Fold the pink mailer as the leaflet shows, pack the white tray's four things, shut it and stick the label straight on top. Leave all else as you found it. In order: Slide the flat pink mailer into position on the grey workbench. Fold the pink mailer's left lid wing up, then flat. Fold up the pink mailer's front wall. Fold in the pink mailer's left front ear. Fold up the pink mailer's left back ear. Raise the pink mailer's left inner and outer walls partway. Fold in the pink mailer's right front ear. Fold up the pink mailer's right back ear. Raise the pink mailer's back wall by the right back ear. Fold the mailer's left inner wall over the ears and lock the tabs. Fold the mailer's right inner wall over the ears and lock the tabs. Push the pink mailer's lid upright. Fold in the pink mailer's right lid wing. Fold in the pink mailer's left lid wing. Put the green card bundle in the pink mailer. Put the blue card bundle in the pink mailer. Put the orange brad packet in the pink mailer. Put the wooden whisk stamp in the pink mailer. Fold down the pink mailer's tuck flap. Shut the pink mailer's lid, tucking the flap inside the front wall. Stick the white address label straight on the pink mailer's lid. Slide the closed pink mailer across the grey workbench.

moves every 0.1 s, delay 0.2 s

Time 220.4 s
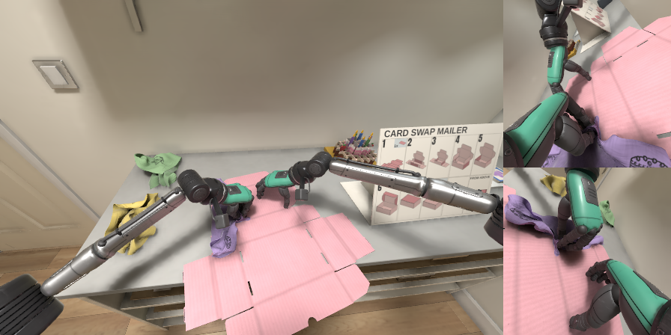C541 R519619343499600500410499543080t516497624i521593625m504591624r488594622l473595607e605552284 L495617328506600504416507446000t511470622i520457623m504454624r487453622l472451609e409586260 E494533

L500502501t508460482
L499501501
L498500501t508461481
L497500500t508461481
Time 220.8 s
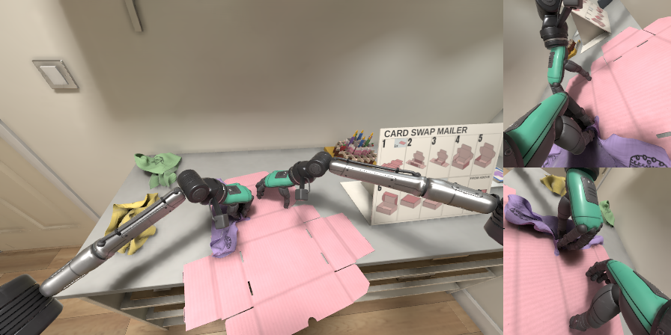C541 R519619343499600500410499543080t516497624i521593625m504591624r488594622l473595607e605552283 L495617327506600504416507446000t512469623i520455624m503454624r487453622l472451609e409586260 E494533

L496501500
L496501500
L496501500
L496501500t508462481
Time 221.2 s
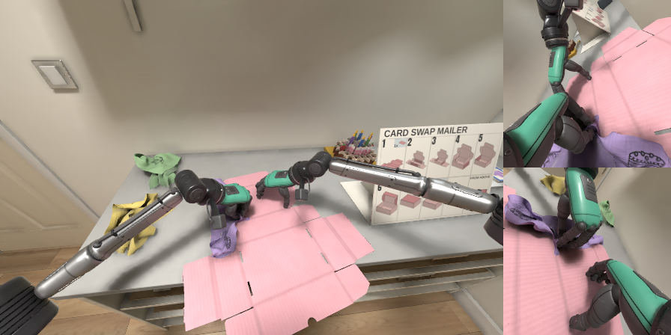C541 R519619343499600500409499543080t517497624i521593625m505591624r488594622l473595607e605552283 L493617327506600504416507446000t512468623i520454624m503454625r487453622l472451609e407585259 E494533

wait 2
Li497523487
L497501501
L496501501
L495501500
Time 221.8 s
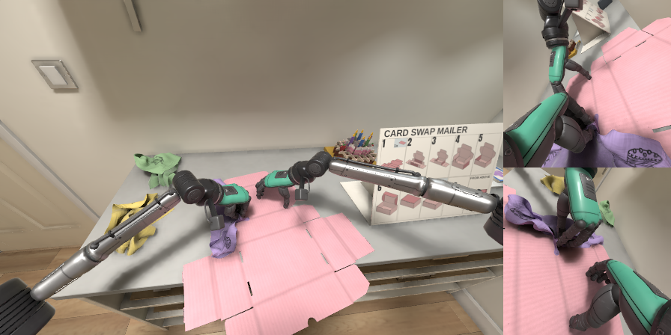C541 R518619343499600500409499543080t517497624i521593625m505591624r488594622l473595607e605552283 L493617326506600504416507446000t512467623i521453625m503454625r487453622l472451609e407585258 E494533

L494501500
hold
hold
hold
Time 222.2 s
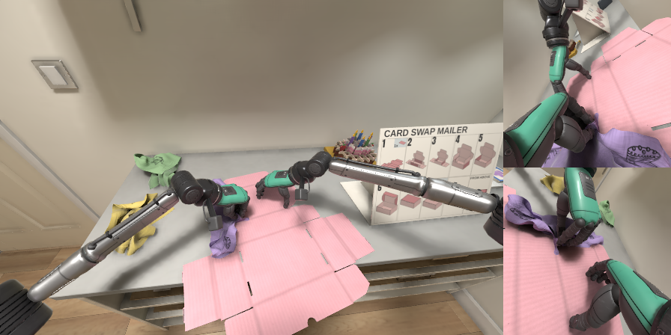C541 R518619343499600500409499543080t517497624i521594625m505591624r488594622l473595607e605552283 L492616326506600504416508446000t513466623i521451625m503453625r487453622l472451609e406585258 E494533

L495502500
L493502500
L493501499
L493501499
L494502500
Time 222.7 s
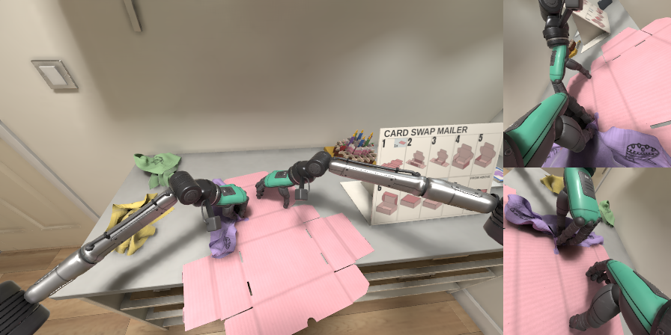C541 R518619343499600500410499543080t517498624i521594625m505591624r488594622l473595607e605552283 L491616326506600504416508446000t513465622i522450626m503452625r487452622l472451609e405585257 E494533

hold
hold
L494502500
L493502499
